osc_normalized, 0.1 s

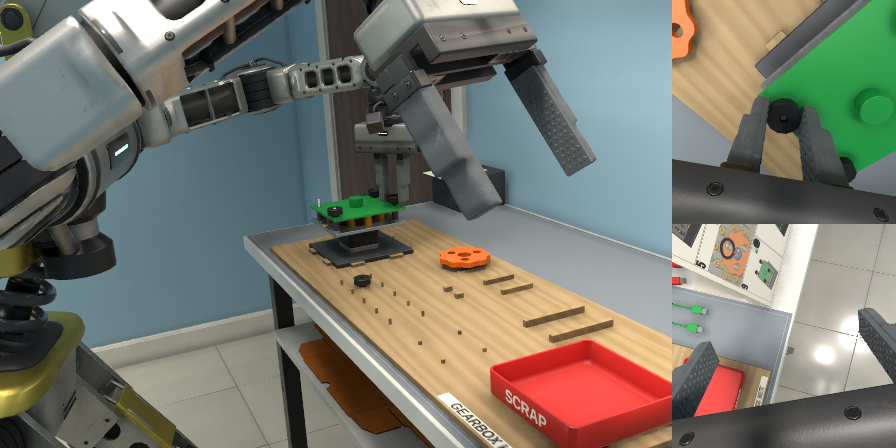R 470 -514 289, 37 -41 -83, -74 -67 0, 110. L 499 206 109, 0 0 -100, -79 61 0, 25. Base. Camera 328 -906 378, 6 96 -27, 99 -8 -8

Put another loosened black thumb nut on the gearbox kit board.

[0.000, 0.000, 0.000, 0.000, 0.000, 0.000, -1.00, 0.000, 0.000, 0.000, 0.000, 0.000, 0.333, 0.74, 0.000, 0.000, 0.000]
